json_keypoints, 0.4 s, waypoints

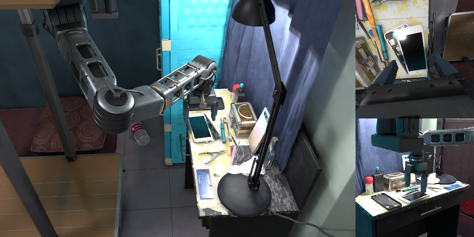R 751 -119 52, 0 0 -100, -99 -10 0, 94. Camera 603 -993 864, 5 73 -68, 100 -7 1
{"arm": {"points": [751.2, -119.2, 172.4, 807.9, -113.1, 52.4, 694.5, -124.5, 52.4]}}

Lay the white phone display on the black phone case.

{"arm": {"points": [751.2, -120.3, 144.0, 800.5, -114.8, 24.3, 703.0, -125.1, 23.8]}}
